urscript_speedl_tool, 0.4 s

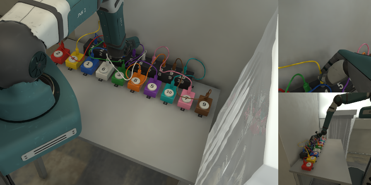R 10 819 1018, -31 70 64, 90 -1 44, 0, tips 16 36 124, 16 54 125, 6 44 69. Base. Camera 1653, 7 75 66, 100 -9 0

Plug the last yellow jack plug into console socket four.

speedl(in_tool([-0.024, -0.001, 0.021, 0.00, 0.00, 0.00]), a=5)
rq_move(255)
set_thumb([0.000, 0.000, 0.000])
set_index([0.000, 0.000, 0.000])
set_middle([0.000, 0.000, -0.002])
set_base([0.000, 0.000, 0.000])
